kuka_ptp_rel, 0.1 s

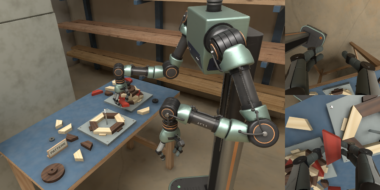R joints 18 3 81 2 -99 -36, 514 -259 110, 0 -1 -100, 82 58 -1, 36, tips 0 -26 145, 12 27 147, -12 27 147. L joints -23 36 133 33 -103 -132, 292 314 181, 0 0 -100, 91 41 0, 48, tips 0 33 146, 12 -32 147, -12 -32 147. Torso joints 931. Base. Camera 407 1003 883, -2 -87 -50, -100 5 -6

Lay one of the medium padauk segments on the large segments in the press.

R: PTP_REL {A1 2.88, A2 -1.49, A3 -5.21, A4 -1.17, A5 2.36, A6 -3.07}
R: GRIP(21.1)
L: PTP_REL {A1 -0.07, A2 0.01, A3 0.09, A4 -0.03, A5 0.00, A6 0.04}
L: GRIP(48.4)
